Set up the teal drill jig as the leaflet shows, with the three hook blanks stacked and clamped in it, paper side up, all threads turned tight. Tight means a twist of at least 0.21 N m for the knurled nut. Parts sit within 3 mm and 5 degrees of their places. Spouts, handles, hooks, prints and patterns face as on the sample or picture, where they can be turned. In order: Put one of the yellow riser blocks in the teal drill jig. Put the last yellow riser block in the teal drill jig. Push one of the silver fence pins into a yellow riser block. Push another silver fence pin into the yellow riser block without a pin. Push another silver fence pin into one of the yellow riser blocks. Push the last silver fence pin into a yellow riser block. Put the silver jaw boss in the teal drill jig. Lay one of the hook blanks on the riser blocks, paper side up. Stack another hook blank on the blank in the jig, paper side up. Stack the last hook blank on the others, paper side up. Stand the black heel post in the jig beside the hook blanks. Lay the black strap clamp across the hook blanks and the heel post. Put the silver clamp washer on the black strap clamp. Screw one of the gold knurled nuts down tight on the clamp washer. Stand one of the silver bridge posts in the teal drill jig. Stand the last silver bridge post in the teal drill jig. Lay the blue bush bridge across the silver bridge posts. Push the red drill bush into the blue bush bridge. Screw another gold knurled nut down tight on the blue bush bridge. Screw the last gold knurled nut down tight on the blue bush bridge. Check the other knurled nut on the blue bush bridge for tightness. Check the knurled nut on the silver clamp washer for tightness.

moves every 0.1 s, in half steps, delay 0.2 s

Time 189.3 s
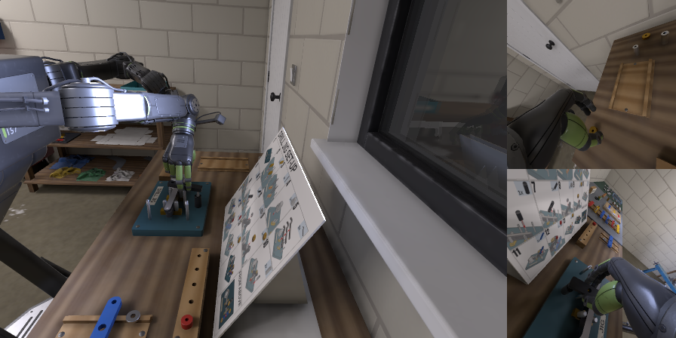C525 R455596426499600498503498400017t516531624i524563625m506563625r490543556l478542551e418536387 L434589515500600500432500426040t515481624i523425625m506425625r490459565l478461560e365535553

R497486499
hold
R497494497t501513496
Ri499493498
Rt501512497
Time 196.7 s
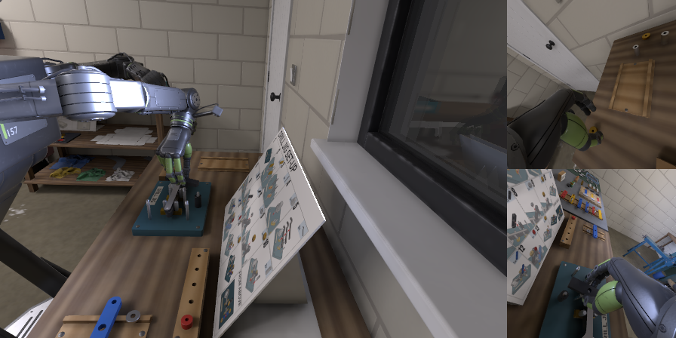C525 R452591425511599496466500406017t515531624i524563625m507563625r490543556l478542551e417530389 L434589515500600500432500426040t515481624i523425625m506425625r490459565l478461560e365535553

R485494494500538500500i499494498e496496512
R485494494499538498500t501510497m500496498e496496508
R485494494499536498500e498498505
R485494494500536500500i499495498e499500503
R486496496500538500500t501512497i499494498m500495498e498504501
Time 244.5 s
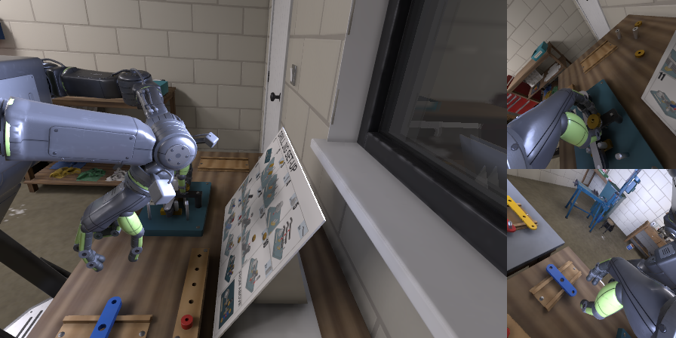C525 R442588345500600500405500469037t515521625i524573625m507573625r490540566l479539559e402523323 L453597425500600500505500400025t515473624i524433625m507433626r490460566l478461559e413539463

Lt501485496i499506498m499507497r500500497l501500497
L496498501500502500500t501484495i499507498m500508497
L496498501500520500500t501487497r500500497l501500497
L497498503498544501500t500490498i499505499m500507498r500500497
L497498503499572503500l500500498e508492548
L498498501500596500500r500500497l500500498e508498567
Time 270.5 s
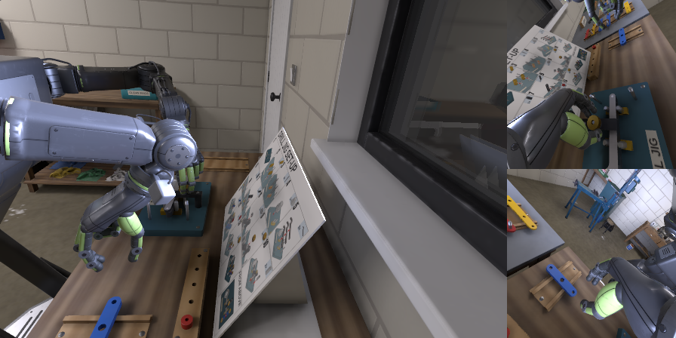C525 R442588345500600500405500469037t515521625i524573625m507573625r490540566l479539559e402523323 L452597425500600501443499582031t515476624i524430625m506430625r490460563l478460557e407538514

L500500500500406500500l500500501
L499498498499396498500e524500435
L500498500500394500500
L500498500500392500500e523506408
L499500503502392499500
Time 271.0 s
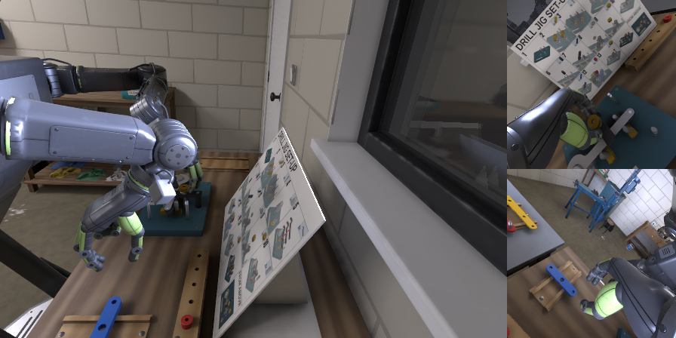C525 R442588345500600500405500469037t515521625i524573625m507573625r490540566l479539559e402523323 L452597425499600500401499515031t515476624i524430625m506430625r490460566l478461560e411538504

L499498503502390499500e513510401
L497502503501390502500e506502401
L496498501501390502500
L496498501500392500500e494510413
L495502504500406500500e493496424
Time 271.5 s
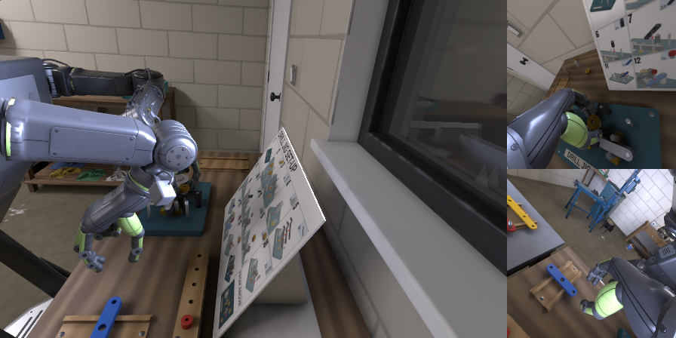C525 R442589345499600500405500469037t515521625i524573625m507573625r490540566l479539559e403523323 L453598425500600499434499425031t515476624i524430625m506430625r490460566l478461560e415540480

L497498503502428499500e492486439
L499498503500456500500
Le498496482
L497500503500496500500
hold
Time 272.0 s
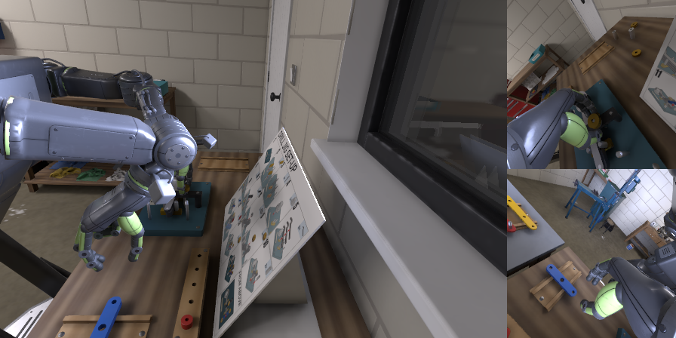C525 R442588345500600500405500469037t515521625i524573625m507573625r490540566l479539559e403523323 L453598425500600500504500400031t515476624i524430625m506430625r490460566l478461560e413540463

Lt500499500m501501500
Lt500495500i500509500m501504500
Lm500504500
Lt500495500i500501500m499500500
Lt500499500i499502500m500501500
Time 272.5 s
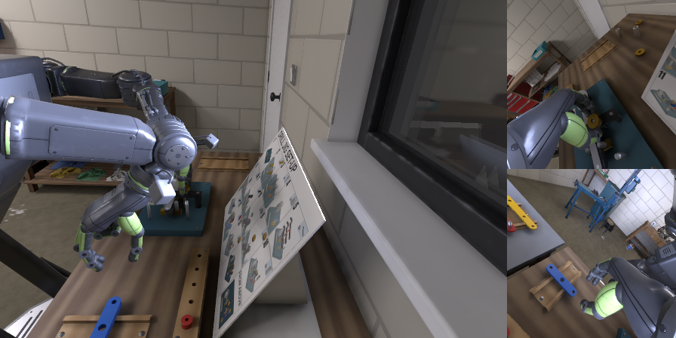C525 R442588345500600500405500469037t515521625i524573625m507573625r490540566l479539559e403523323 L453598425500600500505500400028t515475624i524432625m507431625r490460566l478461560e413539462

Lt501484495i498509497m500508497r500500498l501500498
Lt503471489i498517494m500515494r500500497l501500497
Lt504465484i497521492m499518492r500500497
Lt503469487i497518494m499515494r500500497l501500497
L497496503500516500500t502476491i498514495m500511495r500500497
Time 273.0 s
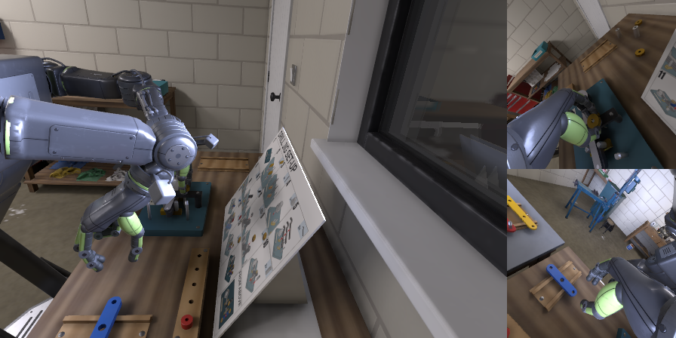C525 R442588345500600500405500469037t515521625i524573625m507573625r490540566l479539559e403523323 L453598425500600500505500400021t515470624i524435625m506434625r490460563l479461557e413539462

L497498503500538500500m500511496r500500497l500500498
L497498503498564501500t502477492r500500497l500500498e509494539
L496498501498588501500t502477492i498513496l500499498
L496498501500604500500t503478492m500510496r500499497l500499498e506492578
L498498501500608500500t503476492m500511496l500499498
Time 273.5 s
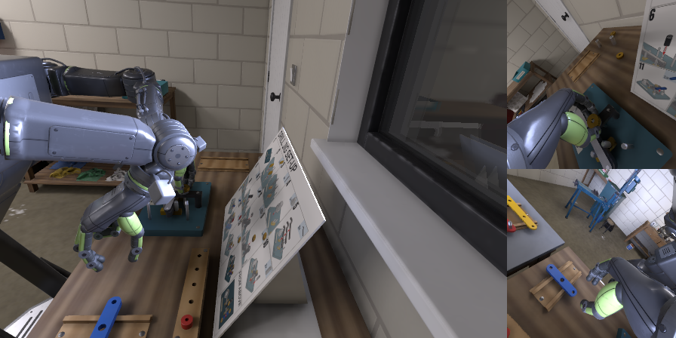C525 R442589345499600500405500469037t515521625i524573625m507573625r490540566l479539559e402523323 L453598425500600499461499408021t515471624i525435625m506434625r490460559l479460553e414537472

L498498501500608500500t503474490i497515495m500513495
L498498501500608500500t503476491i497514496m500512496r500499499l500499499
L498498501498608501500i497513496m500511496
L496498501498608501500t503478492i498512496m500510496r500498499l500499499
L496498499500606500500e477498582
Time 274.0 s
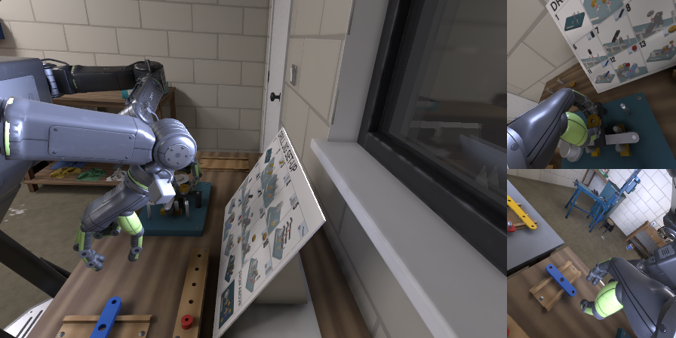C525 R442588345500600500405500469037t515521625i524573625m507573625r490540566l479539559e402523323 L453598425499600500401500484021t515471624i524436625m506434625r490459557l478459551e413535496

L496498499500602500500
L496498499498594501500
L496498499498582501500
L496498499498574501500t501476492i498513496
L497498499498572501500t500471489i498516495m500513495
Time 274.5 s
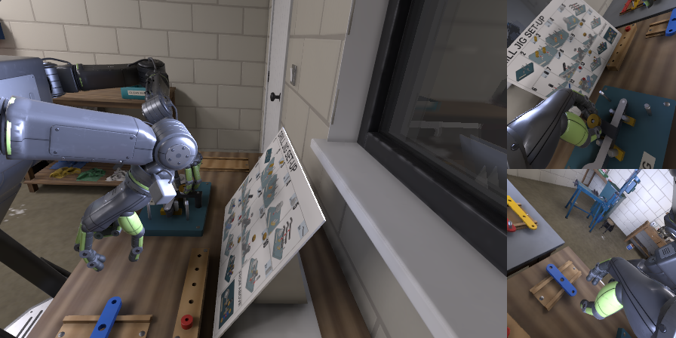C525 R443588345500600500405500469037t515521625i524573625m507573625r490540566l479539559e402523323 L453598426499600501421499561021t517471624i524435625m506435625r490457556l478458551e408535511

L497498499499572498500t500468486i497518494m500514494
L500498500499570498500i497515494e506552487
L500498500500574500500t497469487i498514495e510568473
L500500500500584500500t495470488m500512495
L498500501500592500500
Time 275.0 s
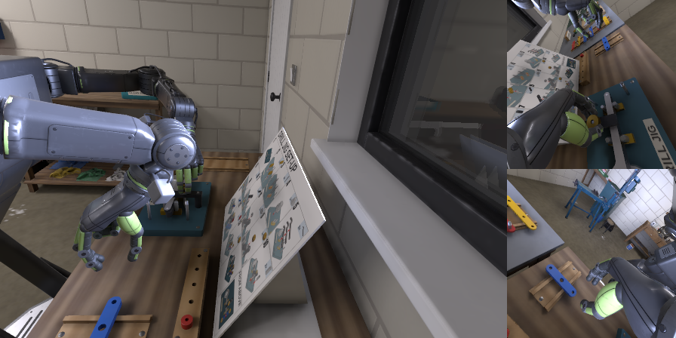C525 R442588345500600500405500469037t515521625i524573625m507573625r490540566l479539559e402523323 L452598425500600501474499597019t521470624i523437625m506436624r490457556l478458551e408541513

L498500501502600499500t492471488
L498500501502606499500t490472488i497514495m500511496
L498498501500592500500
L502498499500568500500t486475489i498511496e515488406
L501498497502538499500
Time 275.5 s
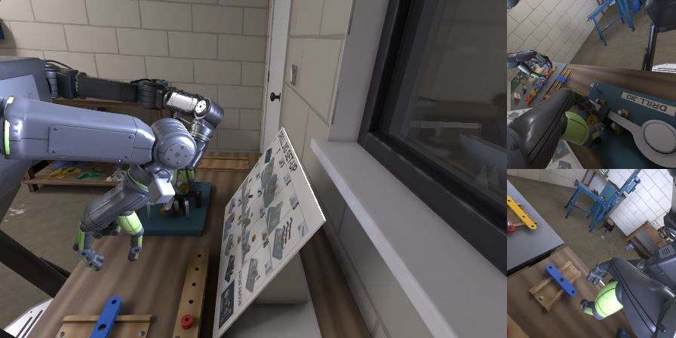C525 R442588345500600500405500469037t515521625i524573625m507573625r490540566l479539559e402523323 L452598426500600500563500578016t525468623i524438625m505436624r490457556l478458551e413550490

L503496497502516499500t494476491i498511496m501512495
L502496495
Lt493479492
Lt496484494i498508497m500510496
Lt497494498i499503499m500504499
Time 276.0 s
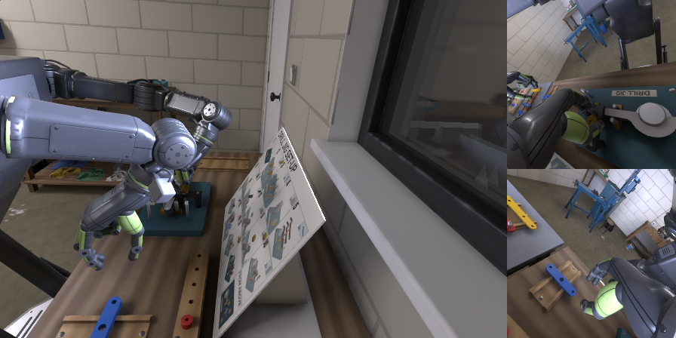C525 R442588345500600500405500469037t515521625i524573625m507573625r490540566l479539559e403523324 L452598426499600500575501566013t527465622i524439624m506435625r490457556l478458551e414549483

Lt499501500i500499500m500499500
Lt498503500i500498500m500497500
Lt498504500i500496500m500495500
Lt492508501i500494500m500494500r500502503l500501501
Lt490509501i499494500m500498500r500502506l501502505
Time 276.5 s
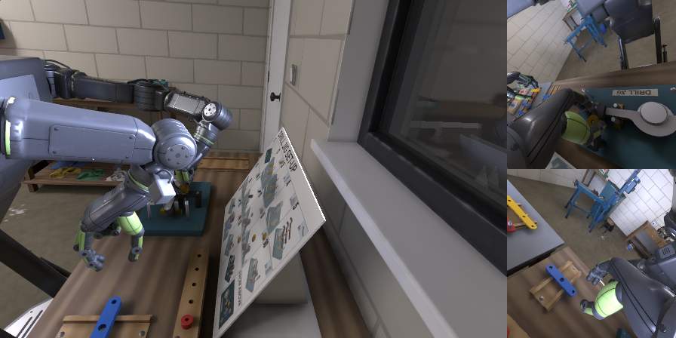C525 R442588345500600500405500469037t515521625i524573625m507573625r490540566l479539559e403523323 L452598425500600500576500565019t529469623i524435625m506433625r490457556l478458551e414549483

Lt486508501r500502506l500501504
Lt490504500i500499500r500500502l501501506
Lt496500500r500500502
Lt500498500r500500502l501501503
Li500500501l500500502
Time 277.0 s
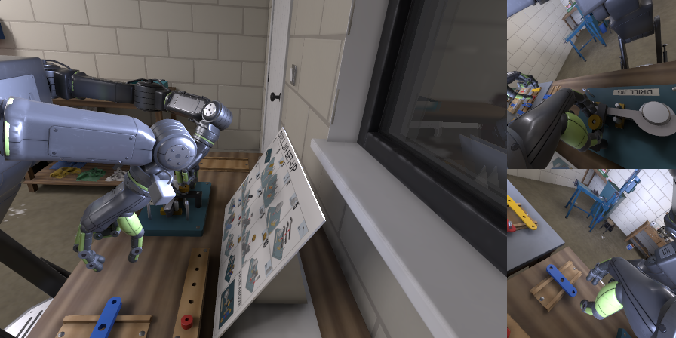C525 R442588345500600500405500469037t515521625i524573625m507573625r490540566l479539559e402523323 L453598425500600500576500566035t514479624i524429625m506430625r491459562l479460557e414549482

L497496503r500500502
L497490503r500500502l500500501
L497480503
L498468513500498500500
L499458528500494500500
L501464546499482498500
